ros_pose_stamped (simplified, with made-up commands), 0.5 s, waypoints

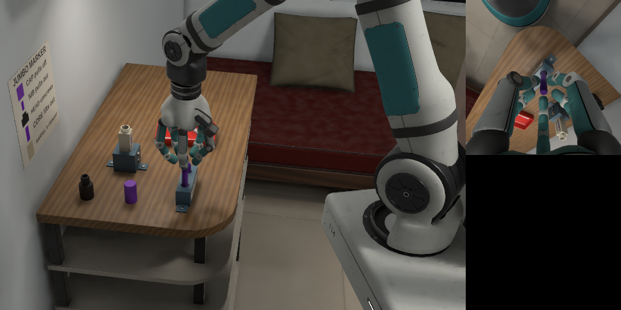R 378 -353 116, 0 0 -100, 84 -54 0, 30, tips 0 -23 147, 22 -7 147, 14 19 147, -14 19 147, -22 -7 147. Camera 522 640 813, -20 -80 -57, -98 21 5
pose: {position: {x: 0.3782, y: -0.3531, z: 0.1161}, orientation: {x: 0.878, y: 0.479, z: 0.001, w: 0.001}}
gripper: {position: 0.0303}
thumb: {thumb_x: 0.0000, thumb_y: -0.0227, thumb_z: 0.1470}
index: {index_x: 0.0221, index_y: -0.0072, index_z: 0.1466}
middle: {middle_x: 0.0136, middle_y: 0.0191, middle_z: 0.1466}
ring: {ring_x: -0.0136, ring_y: 0.0189, ring_z: 0.1467}
little: {little_x: -0.0222, little_y: -0.0073, little_z: 0.1469}

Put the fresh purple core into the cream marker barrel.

pose: {position: {x: 0.3783, y: -0.3529, z: 0.1102}, orientation: {x: 0.878, y: 0.479, z: 0.001, w: 0.000}}
gripper: {position: 0.0186}
thumb: {thumb_x: 0.0000, thumb_y: -0.0163, thumb_z: 0.1470}
index: {index_x: 0.0163, index_y: -0.0052, index_z: 0.1466}
middle: {middle_x: 0.0101, middle_y: 0.0142, middle_z: 0.1467}
ring: {ring_x: -0.0099, ring_y: 0.0135, ring_z: 0.1468}
little: {little_x: -0.0157, little_y: -0.0051, little_z: 0.1469}
